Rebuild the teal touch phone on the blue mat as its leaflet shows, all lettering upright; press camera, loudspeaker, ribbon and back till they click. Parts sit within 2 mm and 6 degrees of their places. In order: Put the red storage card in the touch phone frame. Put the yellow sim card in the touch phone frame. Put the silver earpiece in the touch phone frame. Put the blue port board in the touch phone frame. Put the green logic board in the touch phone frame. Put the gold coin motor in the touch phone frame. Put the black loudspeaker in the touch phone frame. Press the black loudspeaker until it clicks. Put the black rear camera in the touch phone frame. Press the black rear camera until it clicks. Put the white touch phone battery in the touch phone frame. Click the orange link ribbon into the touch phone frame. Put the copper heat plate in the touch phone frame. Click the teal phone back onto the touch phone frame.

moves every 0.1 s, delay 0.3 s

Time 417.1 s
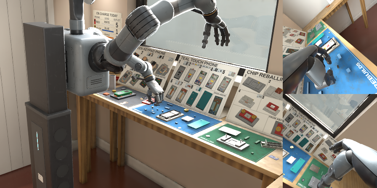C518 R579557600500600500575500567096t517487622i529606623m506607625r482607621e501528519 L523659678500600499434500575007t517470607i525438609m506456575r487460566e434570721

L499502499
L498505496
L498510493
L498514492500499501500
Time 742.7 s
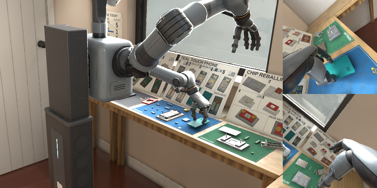C518 R605557579500600500576500565096t517487622i529606623m506607625r482607621e525528501 L579658629500600500422500563022t516480624i526427625m506455564r486457556e482593683

hold
hold
L494496505
L488493512
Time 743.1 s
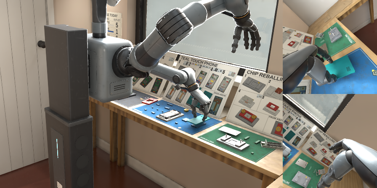C518 R605557579500600500576500565096t517487622i529606623m506607625r482607621e525528501 L579654629500600500422500563022t516480624i526427625m506455564r486457556e482591684

L479492523500499500500
L472493529
L468496532
L468499532e466494527
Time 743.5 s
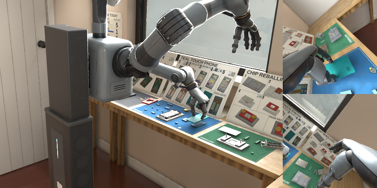C518 R606558579500600500576500565096t517487622i529606623m506607625r482607621e525528501 L576653631500600500422500563022t516480624i526427625m506455564r486457556e480591687

L468500531499499501500e466493524
L467500530e463494522
L467501529e464494519
L470502526
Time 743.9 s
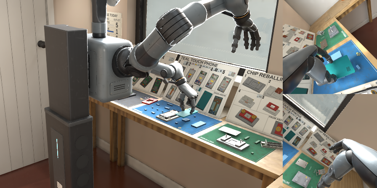C518 R605557579500600500576500565096t517487622i529606623m506607625r482607621e525528501 L563651644501600500421501562022t516480624i526427625m506455564r486457556e466589699

L477501519
L486500512
L493500506
hold
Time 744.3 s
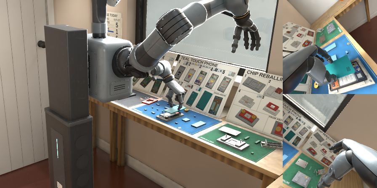C518 R605557579500600500576500565096t517487622i529606623m506607625r482607621e525528501 L549651656500600499421501561022t516480624i526427625m506455564r486457556e450587706

hold
hold
L499505494
L499509489499499501500
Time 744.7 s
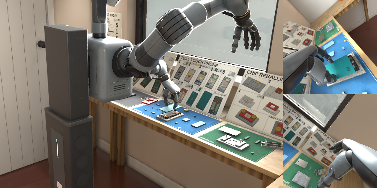C518 R606557579500600500576500565096t517487622i529606623m506607625r482607621e525528501 L545651659500600499421500561022t516480624i526427625m506455564r486457556e446586708

L499510489
L499508494500500500500
L499505497
hold
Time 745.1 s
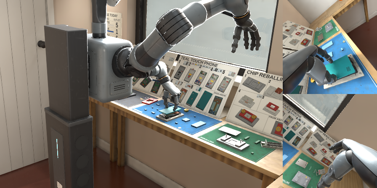C518 R605557579500600500576500565096t517487622i529606623m506607625r482607621e525528501 L545654656499600498420500561022t516480624i526427625m506455564r486457556e447587707

hold
hold
hold
L500501500
L500502500
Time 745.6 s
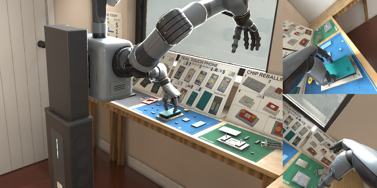C518 R605557579500600500576500565096t517487622i529606623m506607625r482607621e525528501 L544655655499600498421500561022t516480624i526427625m506455564r486457556e447589707

L500503500
hold
L500501500
hold
hold
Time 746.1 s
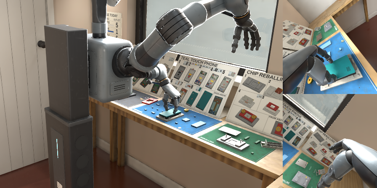C518 R605557579500600500576500565096t517487622i529606623m506607625r482607621e525528501 L544656655499600498421500561022t516480624i526427625m506455564r486457556e447589707

hold
L499500501
L499500502500499500500
hold
L500500500
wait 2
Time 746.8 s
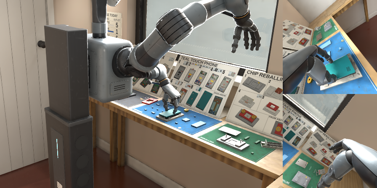C518 R605557579500600500576500565096t517487622i529606623m506607625r482607621e525528501 L544657655499600498420500560022t516480624i526427625m506455564r486457556e447590707

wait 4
L500500499
hold
hold
L500501500
hold
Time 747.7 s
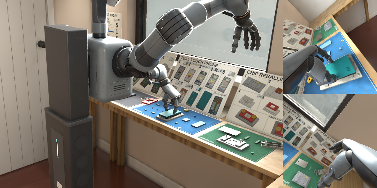C518 R605557579500600500576500565096t517487622i529606623m506607625r482607621e525528501 L544657655499600498420500560022t516480624i526427625m506455564r486457556e447590707

L500501500
L500501500
L500501500
hold
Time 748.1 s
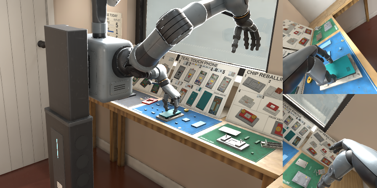C518 R605557579500600500576500565096t517487622i529606623m506607625r482607621e525528501 L544657655499600498420500560022t515480624i526427625m506455564r486457556e447590707

hold
L500502500
L500505500501501499500
L499507500
L499510500501500500500
L499511501
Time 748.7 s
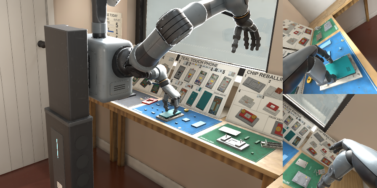C518 R605557579500600500576500565096t517487622i529606623m506607625r482607621e525528501 L544657655499600498420500560023t515480624i526427625m506455564r486457556e447590706

L498512501
L498513501
L498514501
hold
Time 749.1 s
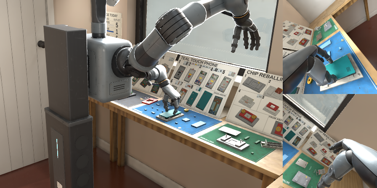C518 R605557578500600500576500565096t517487622i529606623m506607625r482607621e525528501 L545658655501600500420501561023t515481624i526428625m506455564r486457556e447591706

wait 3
L498507502t502492498m500500501r500500501
L498501502t502496499i500502500m500501505r500501504
L499499501t501500500i500499500m500502508r500500507
L499499500501500500500t501502500i500498500m500500506r500502508
